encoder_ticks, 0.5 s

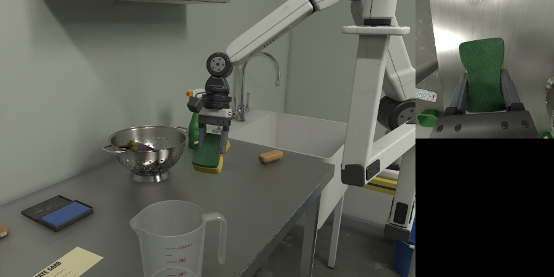R joints -32 20 107 17 50 99, 465 267 1083, -5 23 -97, 98 20 0, 43. Camera 32 937 1374, 52 -79 -32, -83 -56 1
1690,2274,3262,2242,2617,3175,43

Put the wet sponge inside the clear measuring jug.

1491,2356,3073,2083,2735,3527,41
